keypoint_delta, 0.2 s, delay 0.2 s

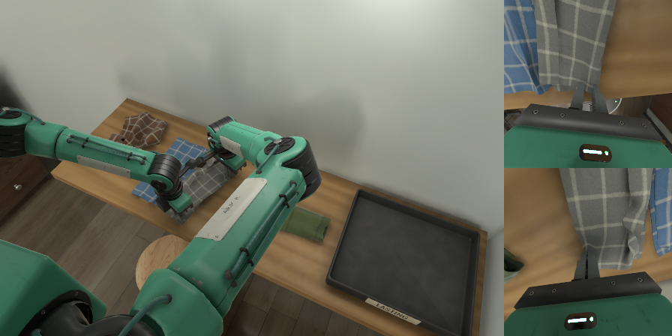R -66 913 655, 5 100 4, -73 1 68, 2. L -214 901 501, 1 100 0, 73 -1 -68, 16. Base. Camera 927, 0 80 60, 100 0 0

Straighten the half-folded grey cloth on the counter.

R501502500503500495496500502 L476477531507499491492500505 B500500500
